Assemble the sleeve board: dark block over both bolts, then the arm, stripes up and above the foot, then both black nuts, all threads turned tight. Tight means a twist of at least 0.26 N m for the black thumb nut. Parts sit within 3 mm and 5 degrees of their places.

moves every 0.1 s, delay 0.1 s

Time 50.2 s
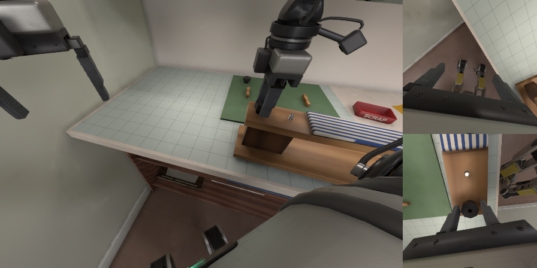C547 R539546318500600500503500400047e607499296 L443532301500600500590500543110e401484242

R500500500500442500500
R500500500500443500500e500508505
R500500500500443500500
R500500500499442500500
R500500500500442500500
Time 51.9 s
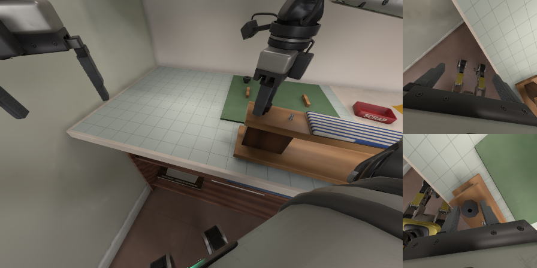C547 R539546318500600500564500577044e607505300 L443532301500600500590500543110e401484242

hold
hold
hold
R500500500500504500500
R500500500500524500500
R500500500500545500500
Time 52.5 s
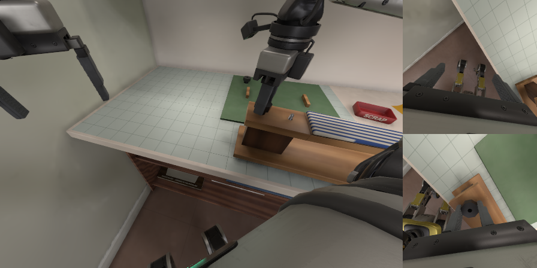C547 R539546318500600500574500567034e607505300 L443532301500600500590500543110e401484242

R500500500500555500500
R500500500500557500500e500498499
R500500500500558500500
R500500500500558500500
R500500500500558500500
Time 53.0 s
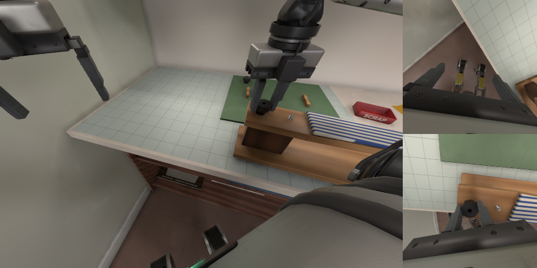C547 R539547318500600500596500471034e607503298 L443532301500600500590500543110e401484242

R500500500500558500500e500497498
R500500500500558500500
R500500500500557500500
R500500500500557500500
R500500500500558500500
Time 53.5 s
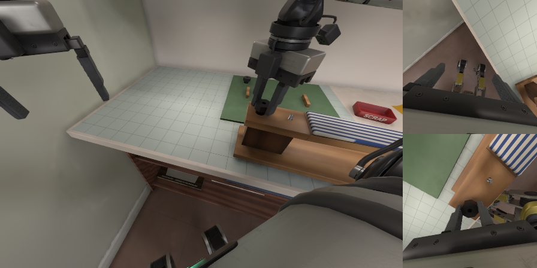C547 R539547318500600500522500402034e607500297 L443532301500600500590500543110e401484242

R500500500500558500500e499495497
R500500500500558500500
R500500500500558500500
R500500500500557500500
R500500500500557500500e499492495
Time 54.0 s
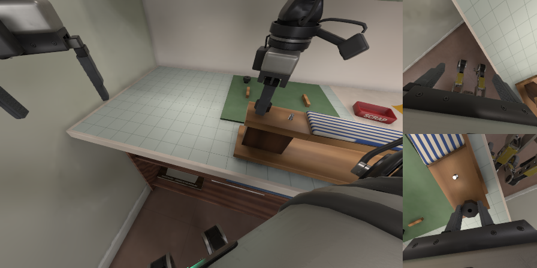C547 R539547318500600500426500433034e607496294 L443532301500600500590500543110e401484242

R500500500500555500500
R500500500500542500500
R500500500500528500500
R500500500500521500500
R500500500500519500500
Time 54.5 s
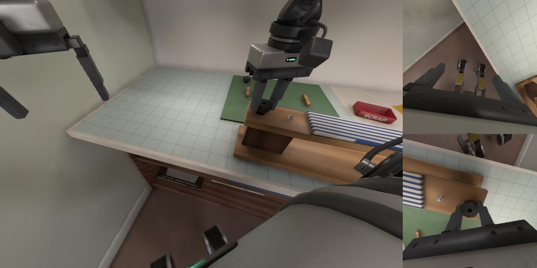C547 R539547318500600500400500493034e606492292 L443532301500600500590500543110e401484242

R500500500500519500500
R500500500500519500500
R500500500500519500500
R500500500500519500500
R500500500500519500500e500498499
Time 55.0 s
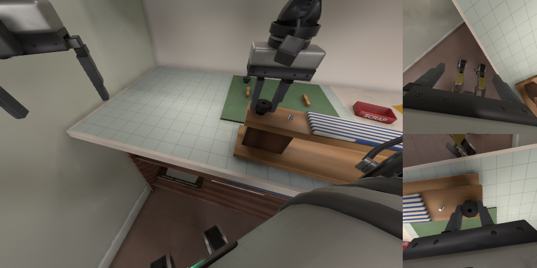C547 R539547318500600500404500528034e605489290 L443532301500600500590500543110e401484242

R500500500500519500500
R500500500500519500500
R500500500500521500500
R500500500500534500500
R500500500500549500500
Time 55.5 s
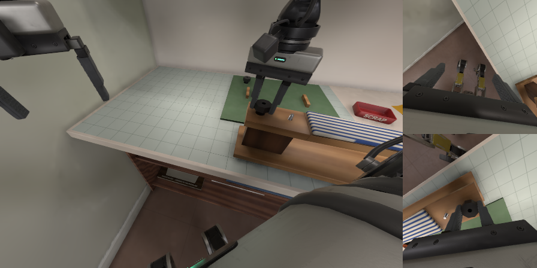C547 R539547318500600500428500569034e604486288 L443532301500600500590500543110e401484242

R500500500500556500500
R500500500500554500500e491482487
R500500500500534500500
R500500500500513500500
hold
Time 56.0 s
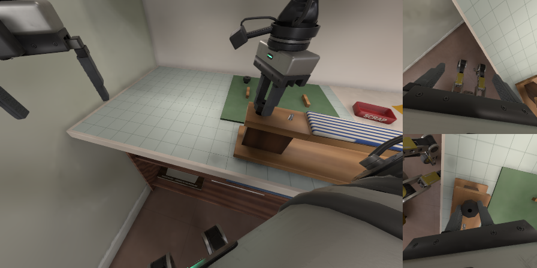C547 R539547318500600500491500600034e600479283 L443532301500600500590500543110e401484242

hold
R500500500500499500513
hold
hold
hold
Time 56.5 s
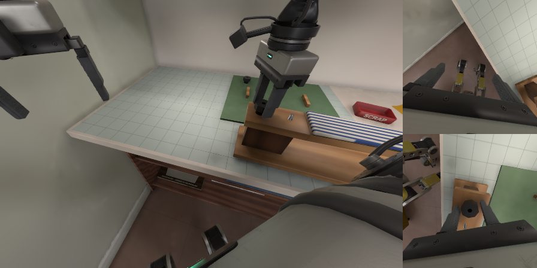C547 R539547318500600500490500600047e600479283 L443532301500600500590500543110e401484242

R500500500500496500500
R500500500500477500500
R500500500500456500500
R500500501500445500500
R500500500500443500500
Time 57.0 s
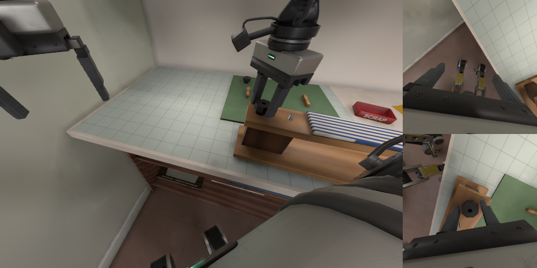C547 R539547318500600500441500581047e603484287 L443532301500600500590500543110e401484242

R500500500500442500500
R500501500500442500500
R501501500500443500500e506518511
R500500500500443500500
R500500500500443500500
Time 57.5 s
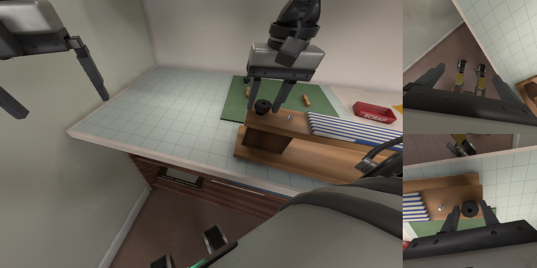C547 R539547318500600500401500488047e606493292 L443532301500600500590500543110e401484242

R500500500500442500500
R500500500500442500500
R500500500500443500500e502512507
R500500500500443500500
R500500500500442500500
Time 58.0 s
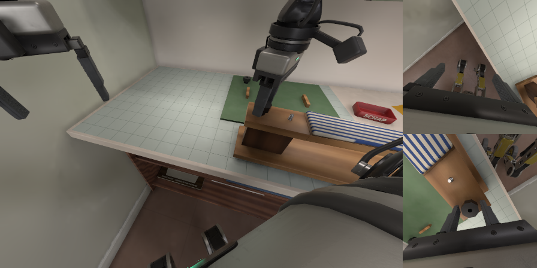C547 R539547318500600500452500412047e607499296 L443532301500600500590500543110e401484242

R500500500500442500500
R500500500499443500500
R500500500499443500500
R500500500500442500500e501508504
R500500500500442500500
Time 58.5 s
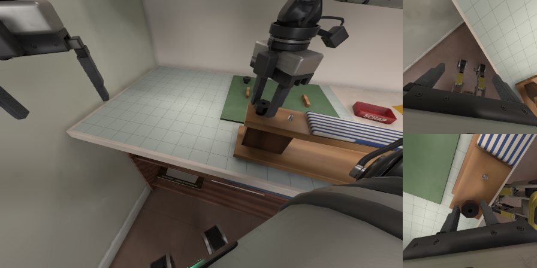C547 R539547318500600500562500421047e607502298 L443532301500600500590500543110e401484242

R500500500500443500500
R500500500500443500500
R500500500500442500500
R500500500500442500500
R500500500500443500500e500507504
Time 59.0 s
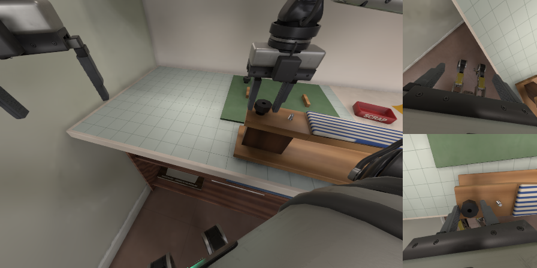C547 R539547318500600500600500505047e607504299 L443532301500600500590500543110e401484242

R500500500500443500500
R500500500500446500500
R500500500500466500500
R500500500500487500500
hold
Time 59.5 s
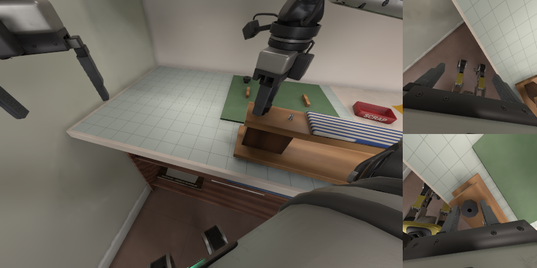C547 R539547318500600500564500577047e607506300 L443532301500600500590500543110e401484242

hold
R500500500500501500476
hold
hold
hold
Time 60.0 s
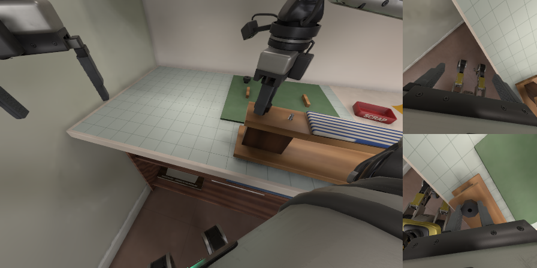C547 R539547318500600500564500577034e607506300 L443532301500600500590500543110e401484242

R500500500500504500500
R500500500500523500500
R500500500500544500500
R500501500500555500500
R500501500500555500500e500498499
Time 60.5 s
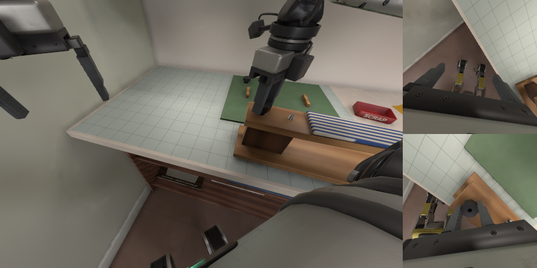C547 R539547318500600500590500543034e607504299 L443532301500600500590500543110e401484242

R500500500500542500500
R500500500500528500500
R500500500500521500500
R500500500500519500500
R500500500500519500500
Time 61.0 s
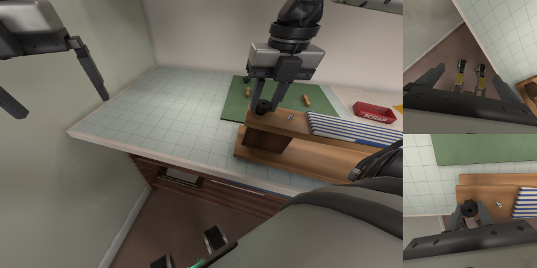C547 R539547318500600500598500478034e607503299 L443532301500600500590500543110e401484242

R500500500500522500500
R500500500500535500500
R500501500500549500500e500499499
R500501500500556500500
R500501500500557500500
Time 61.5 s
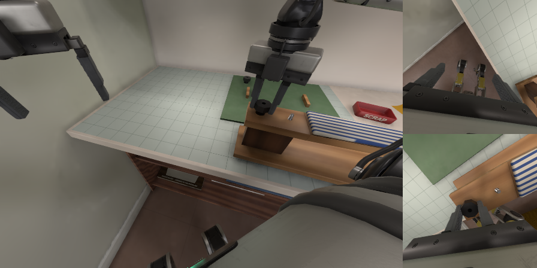C547 R539547318500600500568500426034e607502298 L443532301500600500590500543110e401484242

R500501500500557500500
R501501500500558500500
R501501500500558500500e500496497
R501500500500558500500
R500500500500558500500
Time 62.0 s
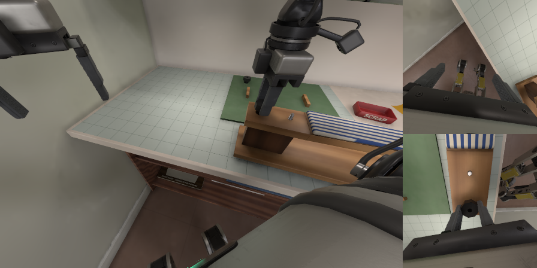C547 R539547318500600500459500409034e607498296 L443532301500600500590500543110e401484242

R500500500500558500500
R500500500500557500500e499493495
R501500500500557500500
R500500500500558500500
R500500500500558500500
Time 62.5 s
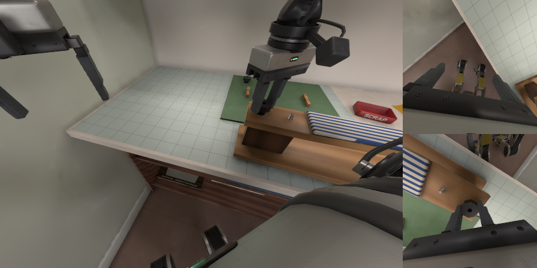C547 R539547318500600500400500490034e606493292 L443532301500600500590500543110e401484242

R500501500500558500500e497488493
R500501500500558500500
R500501500500557500500
R500501500500557500500
R500501500500558500500
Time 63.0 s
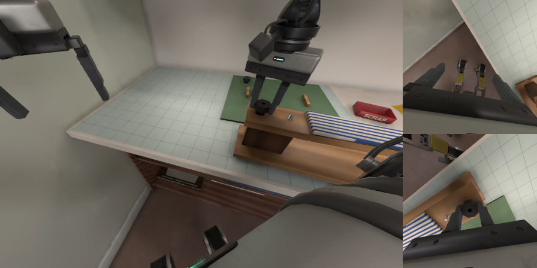C547 R539547318500600500443500582034e604485287 L443532301500600500590500543110e401484242

R500501500500554500500e491482488
R500500500500534500500
R500500500500513500500
hold
hold
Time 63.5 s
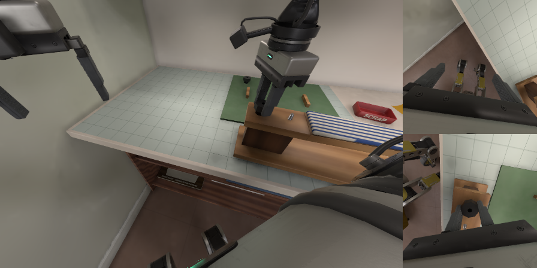C547 R539547318500600500491500600034e601480283 L443532301500600500590500543110e401484242

R500500500500500500513
hold
hold
hold
R500500500500496500500
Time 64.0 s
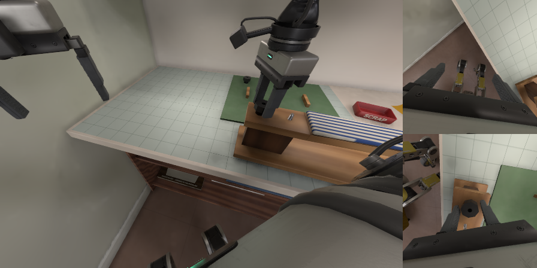C547 R539547318500600500491500600047e601480283 L443532301500600500590500543110e401484242

R500500500500476500500
R500500500500455500500
R500501500500445500500
R500500500500443500500
R500500500500442500500e507520513
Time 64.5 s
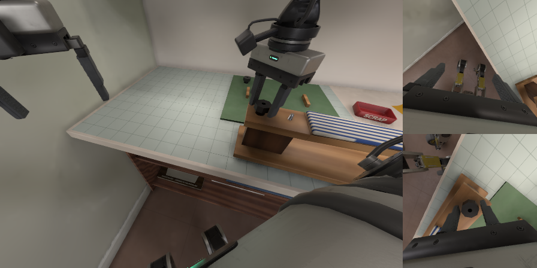C547 R539547318500600500425500567047e605487288 L443532301500600500590500543110e401484242

R500500501500442500500
R500501500500443500500
R500500500500443500500
R500500499500442500500
R500500500500442500500
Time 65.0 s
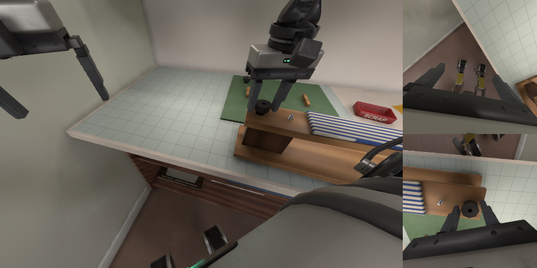C547 R539547318500600500405500467047e607495293 L443532301500600500590500543110e401484242

R500500500500443500500e502512507
R500500500500443500500
R500500500500443500500
R500500500500442500500
R500500500500442500500
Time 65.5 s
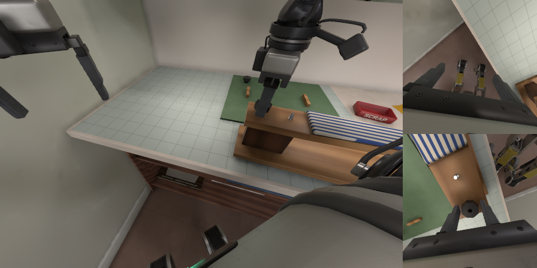C547 R539547318500600500471500404047e607499296 L443532301500600500590500543110e401484242

R500500500500443500500
R500500500500443500500
R500500500499442500500e500507505
R500500500499442500500
R500501500500443500500
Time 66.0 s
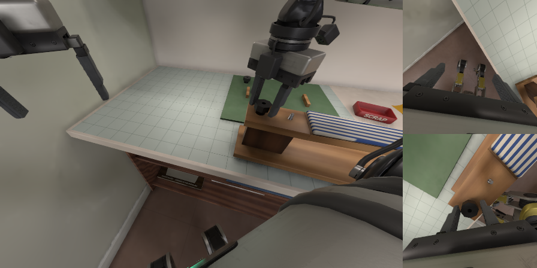C547 R539547318500600500570500428047e607502298 L443532301500600500590500543110e401484242

R500500500500443500500
R500500500500442500500
R500500500500442500500e500506504
R500500500500443500500
R500500500500443500500
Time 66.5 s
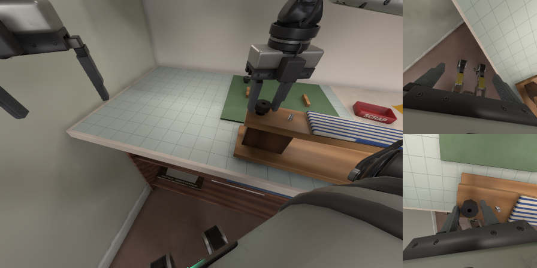C547 R539547318500600500597500525047e607505299 L443532301500600500590500543110e401484242

R500500500500446500500
R500500500500466500500
R500500500500487500500
hold
hold
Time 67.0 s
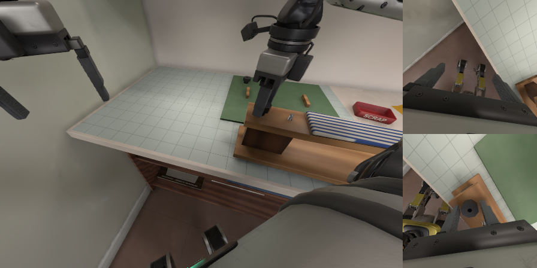C547 R539547318500600500564500577047e607506300 L443532301500600500590500543110e401484242

R500500500500501500477
hold
hold
hold
R500500500500504500500
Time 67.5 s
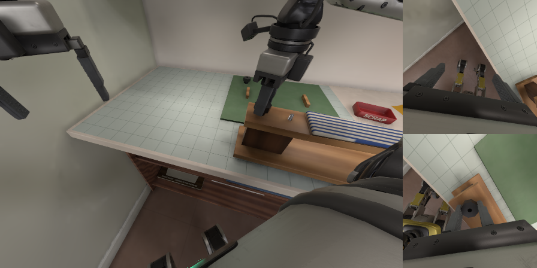C547 R539547318500600500564500577034e607506300 L443532301500600500590500543110e401484242

R500500500500522500500
R500501500500543500500e500500500
R500501500500553500500
R500502500500553500500
R500502500500545500500
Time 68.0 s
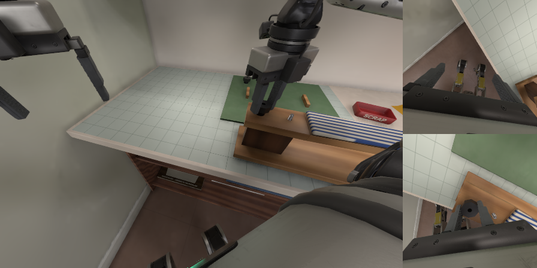C547 R539547318500600500600500508034e607505299 L443532301500600500590500543110e401484242

R500503500500535500500
R500504500500530500500
R500505500500529500500
R500505500500529500500
R500505500500529500500e501503500
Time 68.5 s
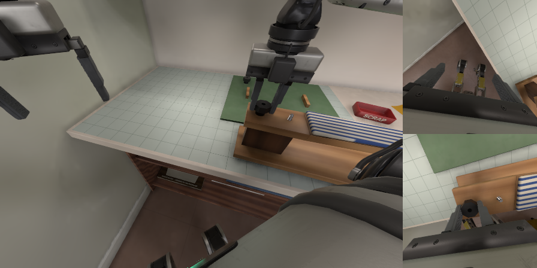C546 R539547318500600500589500454034e607503298 L443532301500600500590500543110e401484243

R501505500500529500500
R501505500500529500500
R501505500500528500500
R501505500500528500500
R501505500500529500500
